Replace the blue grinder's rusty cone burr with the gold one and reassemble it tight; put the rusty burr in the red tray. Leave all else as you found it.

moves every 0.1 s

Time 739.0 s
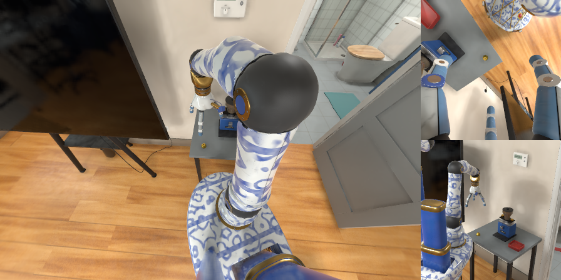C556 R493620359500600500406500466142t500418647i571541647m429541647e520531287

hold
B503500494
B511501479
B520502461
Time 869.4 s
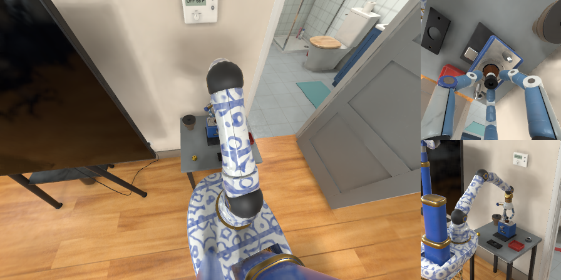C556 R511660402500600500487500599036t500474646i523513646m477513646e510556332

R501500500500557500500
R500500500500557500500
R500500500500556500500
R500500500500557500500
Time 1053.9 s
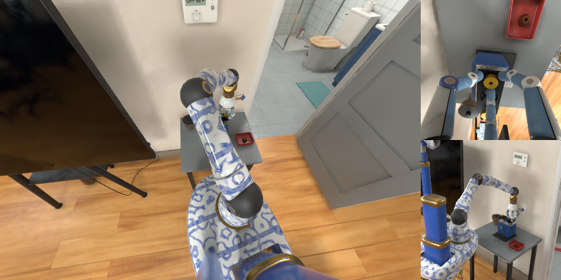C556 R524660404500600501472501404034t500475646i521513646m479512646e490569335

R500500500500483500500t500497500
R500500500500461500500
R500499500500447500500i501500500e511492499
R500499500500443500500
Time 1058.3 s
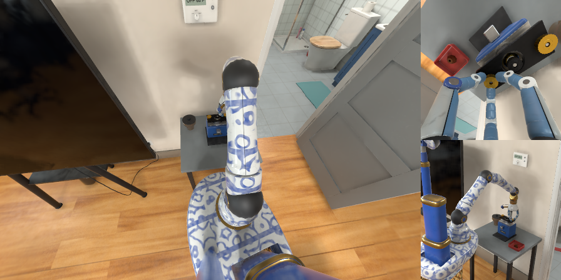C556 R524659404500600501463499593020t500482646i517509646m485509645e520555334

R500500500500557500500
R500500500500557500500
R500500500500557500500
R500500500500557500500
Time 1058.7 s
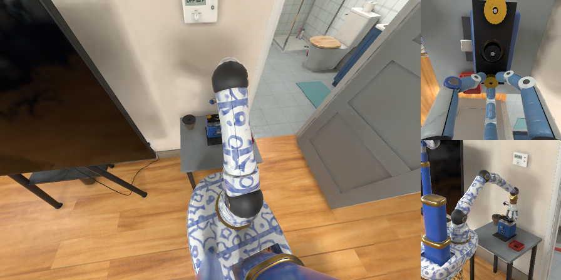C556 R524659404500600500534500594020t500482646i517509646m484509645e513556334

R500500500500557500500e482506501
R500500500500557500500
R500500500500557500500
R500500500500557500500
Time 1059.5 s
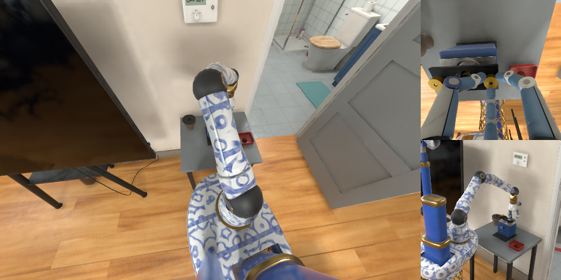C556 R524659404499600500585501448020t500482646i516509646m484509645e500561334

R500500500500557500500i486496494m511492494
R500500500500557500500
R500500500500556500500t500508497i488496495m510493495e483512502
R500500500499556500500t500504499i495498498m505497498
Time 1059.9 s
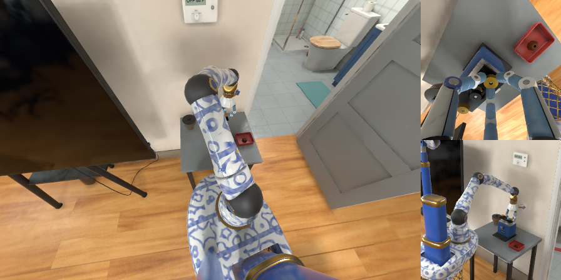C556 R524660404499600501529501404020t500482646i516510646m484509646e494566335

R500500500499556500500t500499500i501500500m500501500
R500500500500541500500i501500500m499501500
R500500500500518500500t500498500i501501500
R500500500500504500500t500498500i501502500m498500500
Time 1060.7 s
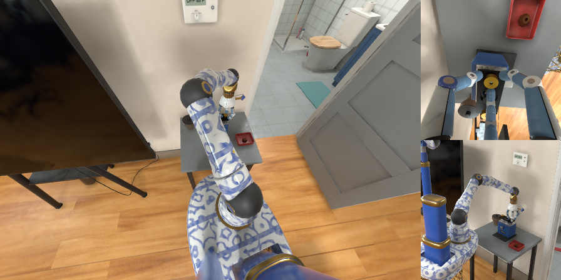C556 R524660404499600500472500404035t500474646i522513646m478513646e490569335

R500500500500461500500t500498500
R500499500500447500500m499501501
R500499499500444500500
R500500500501443500500
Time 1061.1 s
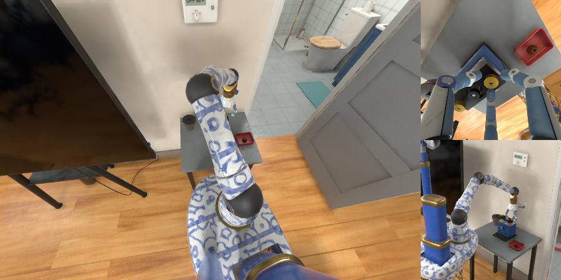C556 R524660404500600500548500412039t500472646i524514646m476514647e495565335

R500500500501443500500
R501499500500443500500e512492499
R500499500500443500500
R500500500500443500500
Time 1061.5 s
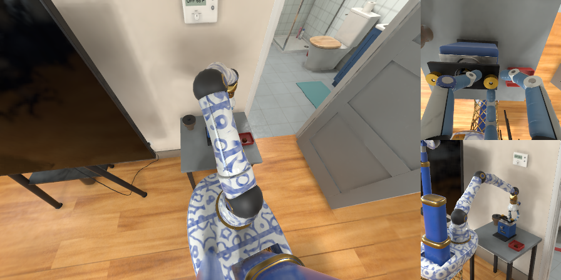C556 R524660404500600500597500477039t500472646i524514646m476514647e500562334

R500500500500443500500
R500500500500443500500
R500500500500443500500
R500499500500443500500
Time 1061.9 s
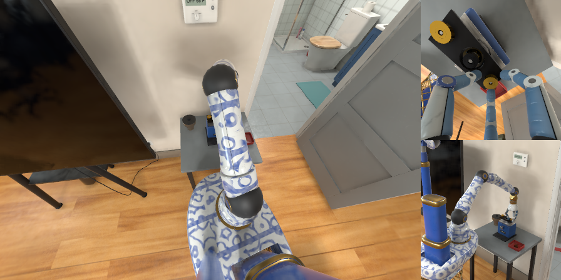C556 R524660404500600500582500557039t500472646i524514646m476514647e507558334

R500499500500443501500
R500499500500443501500
R501500500500444500500
R500500500500444500500
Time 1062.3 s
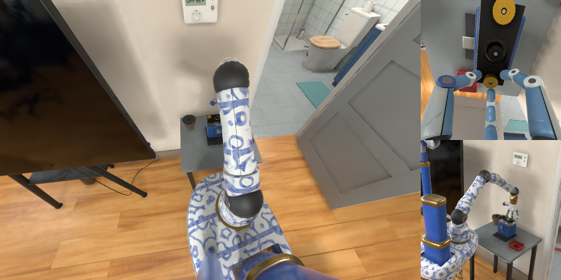C556 R524660404500600500514500599039t500472646i524514646m476514647e514556334

R500500500500443500500
R500500500500443500500
R500500500500443500500
R500499500500443500500e512499500
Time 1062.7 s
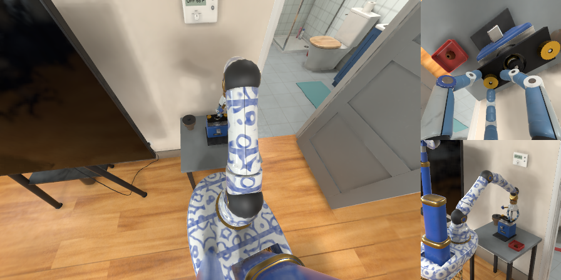C556 R524660404500600500436500577039t500472646i524514646m476514647e521555334

R500499500500443500500
R500500500500443500500
R500500500500443500500
R500500500500444500500
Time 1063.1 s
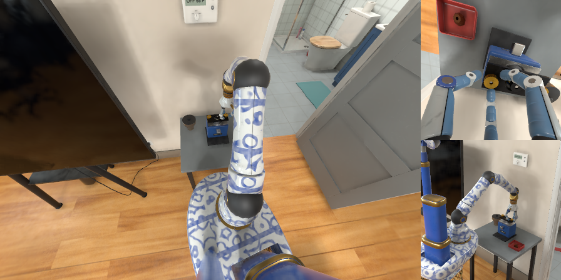C556 R524660404500600500400500504039t500472646i524514646m476514647e526555334

R500500500500444500500m501499500
R500500500500443500500t500506501i495497501m506496500
R500500499500444500500t500511501i491494501m510494500
R500500499500460500500t500511500i491494500m505497499
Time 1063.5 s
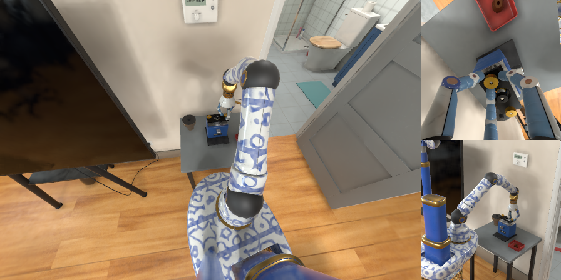C556 R524660404500600500423500437030t500477647i521512647m481511647e533556334

R500500500500482500500t500506499i494497499m505497499
Ri497498498m504498498
Rt500506497i493496496m510495496
Rt500508496i490494495m511494495
R500499499500517500500
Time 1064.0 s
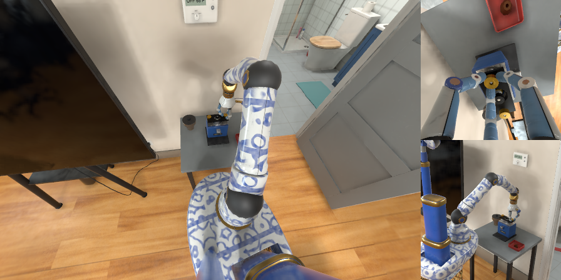C556 R524660404500600500434500425021t500482647i517509647m484509646e534556334

R500499499500539500500
R500499500500553500500
R500499500500557500500t500509496i489495495m511494495
R500499500500557500500t500511495i487494493m512493493
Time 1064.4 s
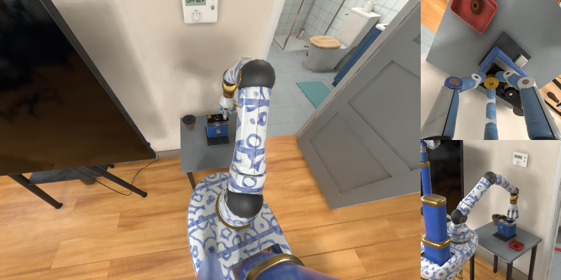C556 R524660404500600500401500483021t500481646i517508646m484509646e529555334

R499499500500557500500i486494493m513492493
R499499500500557500500
R499499500500557500500e482500499
R500499500500557500500
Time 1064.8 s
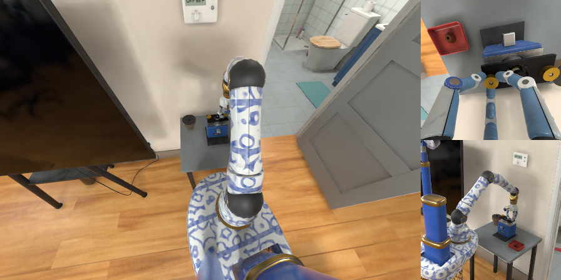C556 R524660404500600500415500553020t500482646i516508646m484509646e522555334

R500499500500557500500
R500499500500557500500
R499499500500557500500
R499499500500557500500
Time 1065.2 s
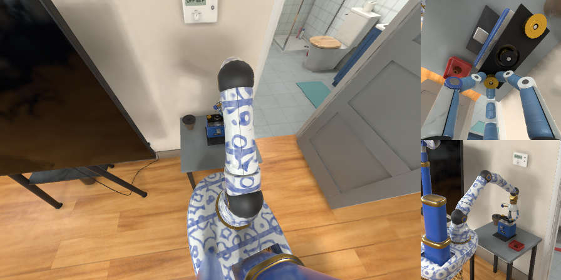C556 R524660404500600500493500600020t500482646i516508646m484509646e516556334

R500499500500557500500
R500499500500557500500
R500499501500557500500
R500499501500557500500
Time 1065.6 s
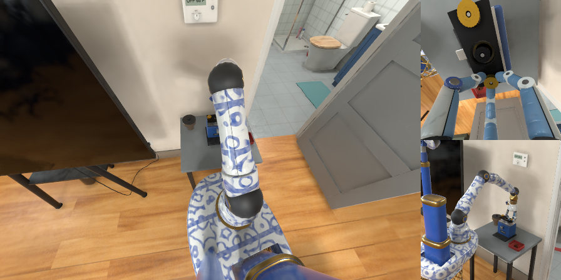C556 R524660404499600500569501572020t500482646i516508646m484509646e510558334

R500499500500557500500
R500499500500557500500e481507500
R500499500500557500500
R500499500500557499500
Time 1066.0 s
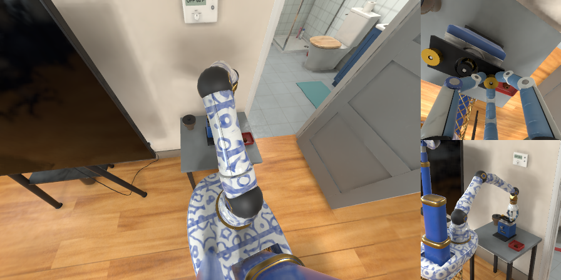C556 R524660404499600500600501497020t500482646i516508646m484509646e503560334

R500499500500557500500
R500499500500557500500
R501499500500557500500
R501499500499557500500
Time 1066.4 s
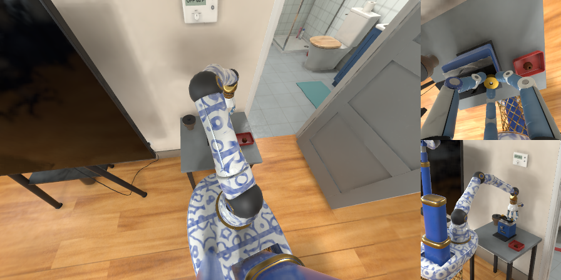C556 R523660404499600500573501431020t500482646i516508646m484509646e497564334

R500499500499557500500t500510496i488495494m511492494
R500499500500557500500t500504498i494498497m505496497
R500499499500556500500t500499500i499500500m500501500
R500499499500541500500i501500500m499501500
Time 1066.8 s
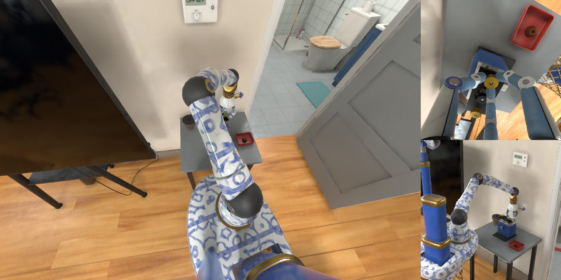C556 R524660404499600501498501400021t500481647i517509646m484509646e491568335

Rt500499500i501501500m499501500
R500499500500504500500t500498500i502502500m498500500
Rt500496500i503503500m497501500
Rt500493500i505504500m494503500
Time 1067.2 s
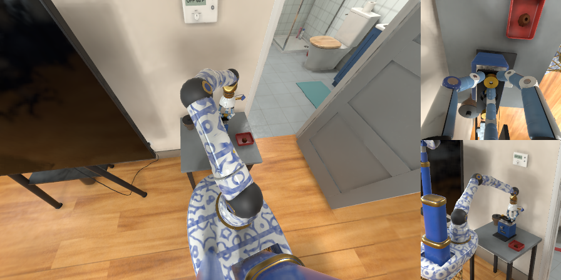C556 R524660404499600501472500404027t500478647i519510647m482511647e490569335

hold
R500500500500499500500m496502500
R500500500500483500500
R500500500500461500500e506495500
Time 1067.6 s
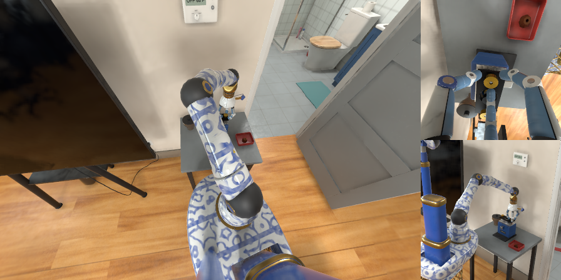C556 R524660404499600501481500402038t500472647i524513647m477513647e491568335

R500500500500447500500
R500500499500444499500
R500499500500443500500
R500499500500443500500
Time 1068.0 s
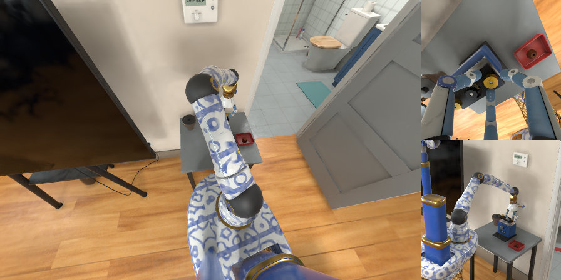C556 R524660404500600500557500418038t500472647i524513647m477513647e496565335

R500499500501443500500
R500500499500443500500
R501500500500443500500
R501500501500443500500
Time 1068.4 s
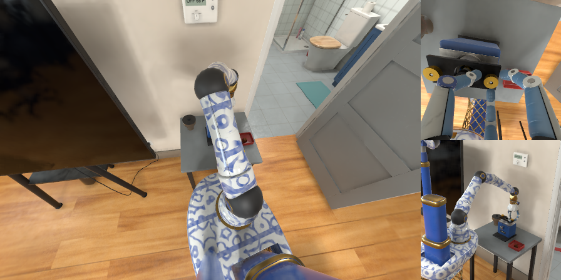C556 R524660404500600500599500487038t500472647i524513647m477513647e502561334

R500499500500443500500
R499499500500443500500
R500500500500443501500
R500500500500443501500
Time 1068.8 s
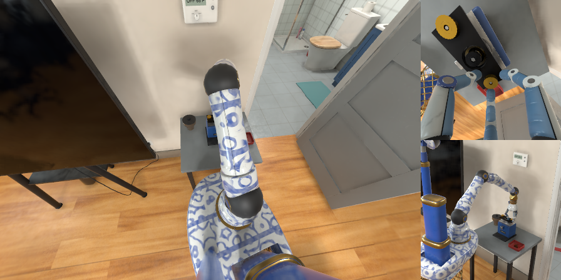C556 R524660404500600500582500557038t500472647i524513647m477513647e509558334

R500499500500443500500e512497499
R500499500500444500500
R500500500500443500500
R501500500500443500500
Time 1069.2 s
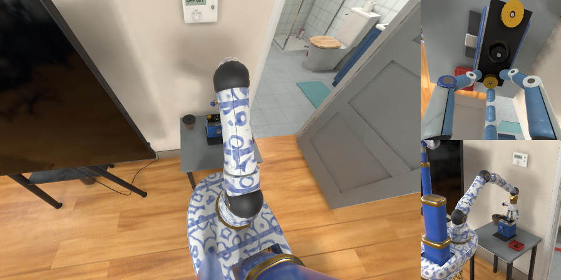C556 R524659404500600500503500600038t500472647i524513647m477513647e515556334

R500500500500443500500
R500500500500443500500
R500499500500443500500
R500499500500444500500t500502500i499500500m501500500
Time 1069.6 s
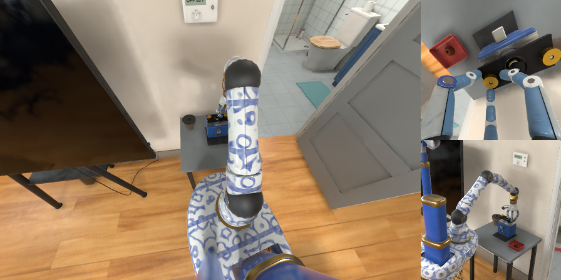C556 R524659404500600500428500569038t500472647i524513647m477513647e522555334

R500500500500444500500t500506500i495498500m505498500
R500500500500444500500
R500500500500459500500t500506500i496497500m504497500
R500499500500482500500t500506500i496497500m504497500
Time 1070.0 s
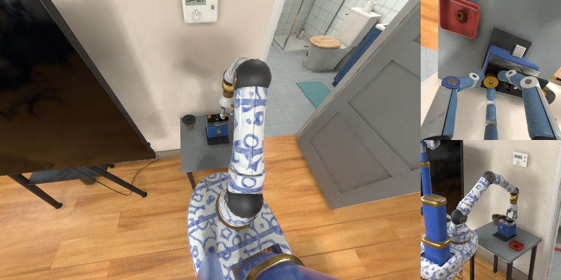C556 R524659404500600500400500502028t500478647i519511647m481512647e527555334

Rt500505500i496497500m504497500
Ri495498500m505497500
Ri498499499m502499499
R500500500500515500500t500510495i489494494m511494494
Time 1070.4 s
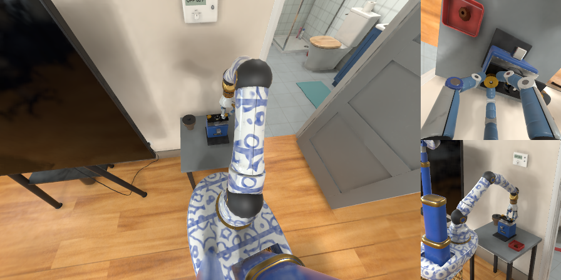C556 R524659404500600500400500499023t500481648i517510647m483510647e528555334

R500500500500535500500t500517491i481489488m519489488
R499500499500548500500t500521489i475486484m523486485
R499500499500551500500
R499499500500551500500t500519490
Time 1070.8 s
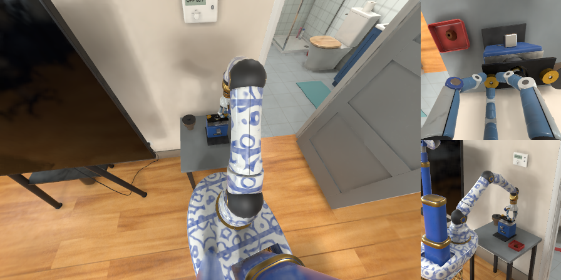C556 R524660404500600500417500556019t500483646i516509646m484508646e523555334

R499499500500551500500i477486485
R499499500500552500500m523488486
R499499500500552500500e483502500
R499499500500552500500
